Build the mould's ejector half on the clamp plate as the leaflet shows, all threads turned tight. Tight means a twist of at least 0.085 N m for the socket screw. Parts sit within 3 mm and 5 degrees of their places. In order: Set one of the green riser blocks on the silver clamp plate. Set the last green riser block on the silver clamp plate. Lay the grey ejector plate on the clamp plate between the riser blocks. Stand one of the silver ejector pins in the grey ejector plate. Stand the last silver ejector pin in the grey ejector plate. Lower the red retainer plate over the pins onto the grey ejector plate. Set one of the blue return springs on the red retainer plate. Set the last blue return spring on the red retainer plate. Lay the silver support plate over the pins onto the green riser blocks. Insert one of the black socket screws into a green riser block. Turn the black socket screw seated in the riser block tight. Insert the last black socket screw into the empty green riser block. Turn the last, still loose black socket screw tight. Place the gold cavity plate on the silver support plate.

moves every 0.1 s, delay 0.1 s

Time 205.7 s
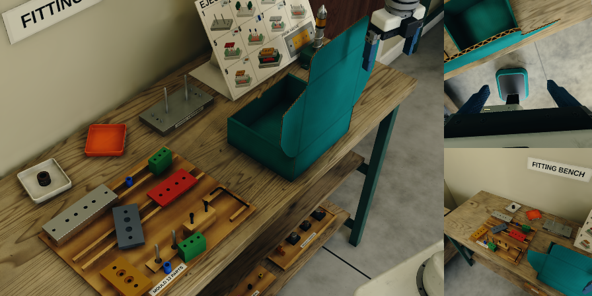C544 R596691516501600499586500552110e620615427

hold
R500498500
R500492500e500493500
R500485500e500484500
R500479500e500479500
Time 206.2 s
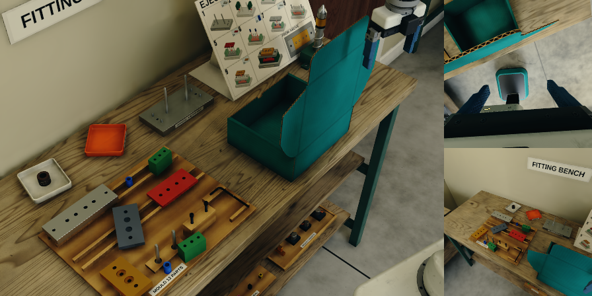C544 R596687516501600500586500552110e620612427

R500475500e500479499
R500475500e500480499
R500478500e500480500
R500480500e500480500
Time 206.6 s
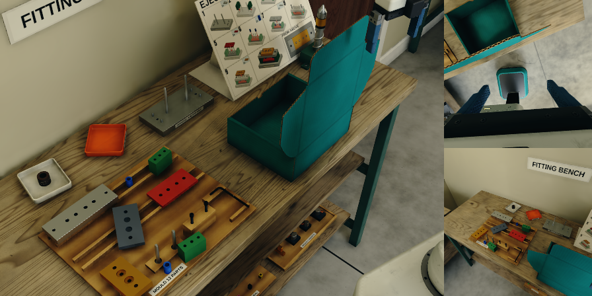C544 R596676516501600500586500552110e620603427

R500481500e500480500
R500481499e500480500
R500480500e500480500
R500480500e500480500
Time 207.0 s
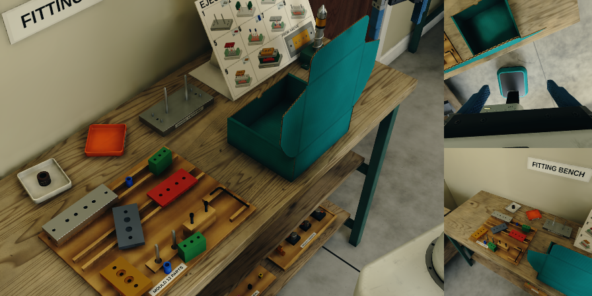C544 R596669516501600499586500552110e620596427

R500481500e500480500
R500482500e500480500
R500485500e500480501
R500491500e500486501
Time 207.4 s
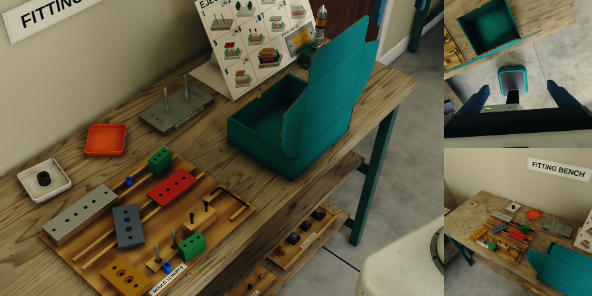C544 R596660516501600499586500552110e620585427

hold
hold
hold
hold
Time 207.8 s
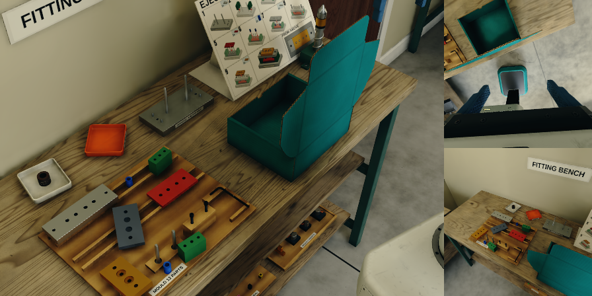C544 R596659516501600499586500552110e620584428

hold
B500500502
B500500508
B500500519
B500500532
B500500545
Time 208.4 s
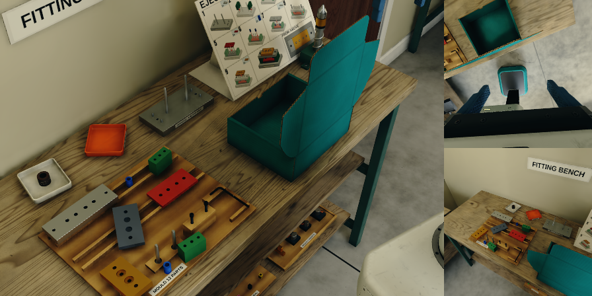C544 R594659515501600499585500553110e620584427

R499500500 B500501557
R499500499 B500501568
B501502578
R499500499 B501502587
